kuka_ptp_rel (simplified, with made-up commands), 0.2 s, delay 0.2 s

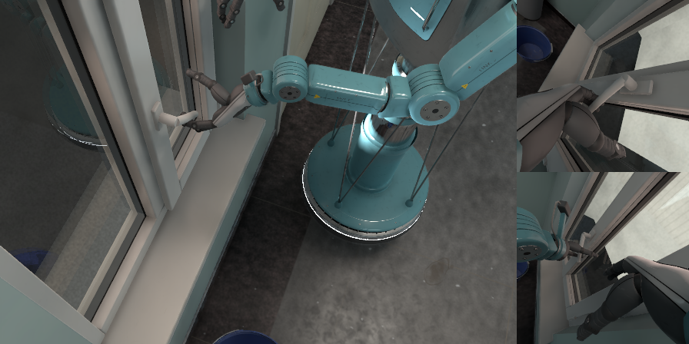R joints 32 -12 -25 116 -15 -114 18, 454 -61 1163, 0 0 -100, 100 0 0, 96, tips 15 -12 123, 21 106 124, 4 106 125. L joints 29 -1 -25 76 9 -44 137, 627 12 1060, 65 -76 -7, -42 -43 80, 83, tips 15 2 125, 21 -99 124, 4 -94 125. Torso joints 476. Camera 765 647 1935, -21 -42 -88, -92 38 3

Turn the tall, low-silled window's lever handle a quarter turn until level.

R: PTP_REL {A1 0.01, A2 -0.01, A3 0.02, A4 -0.16, A5 0.02, A6 0.12, A7 0.02}
L: PTP_REL {A1 2.30, A2 -0.82, A3 2.21, A4 0.30, A5 5.17, A6 -5.66, A7 3.10}
L: GRIP(67.6)
L: SET_index({index_x -0.2, index_y 1.5, index_z 0.0})
